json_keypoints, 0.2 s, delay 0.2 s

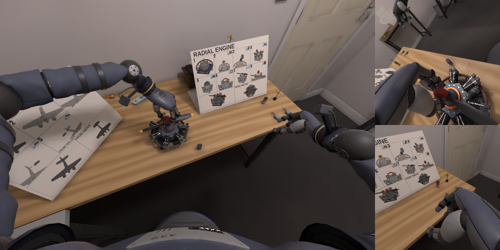R 448 -331 171, 35 50 -79, 82 -58 0, 21, tips 15 22 124, 15 72 125, 7 43 74, -10 40 66, -21 39 60. L 511 85 128, 0 0 -100, 22 98 0, 18, tips 16 -30 124, 24 -63 125, 5 -63 125, -10 -43 56, -22 -42 50. Base. Head 0 54. Camera 123 1 627, 58 0 -81, 0 -100 0
{"right": {"points": [406.3, -391.2, 266.0, 431.6, -318.7, 171.5, 465.3, -342.5, 171.3], "thumb": [15.5, 21.6, 124.4], "index": [15.1, 72.2, 125.5], "middle": [6.6, 43.4, 74.0], "ring": [-9.9, 40.4, 65.7], "little": [-21.5, 39.3, 59.6]}, "left": {"points": [510.8, 84.5, 248.2, 515.4, 103.2, 128.2, 506.9, 65.9, 128.2], "thumb": [15.5, -29.7, 124.1], "index": [24.4, -62.9, 125.1], "middle": [5.2, -62.9, 124.8], "ring": [-10.1, -42.7, 55.6], "little": [-21.9, -41.9, 50.4]}, "base": [0.0, 0.0, 0.000], "head": [0.000, 0.950]}

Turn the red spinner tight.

{"right": {"points": [406.0, -391.7, 266.1, 431.4, -319.3, 171.6, 464.9, -342.9, 171.4], "thumb": [15.6, 21.4, 124.4], "index": [15.1, 72.1, 125.4], "middle": [6.6, 43.7, 73.9], "ring": [-9.9, 40.4, 65.5], "little": [-20.8, 39.4, 59.1]}, "left": {"points": [510.2, 83.1, 248.2, 521.4, 88.0, 128.3, 500.3, 78.6, 128.1], "thumb": [17.5, -61.6, 111.2], "index": [21.1, -48.8, 120.2], "middle": [5.9, -49.0, 118.9], "ring": [-10.4, -43.0, 55.2], "little": [-21.2, -41.1, 50.9]}, "head": [0.002, 0.951]}
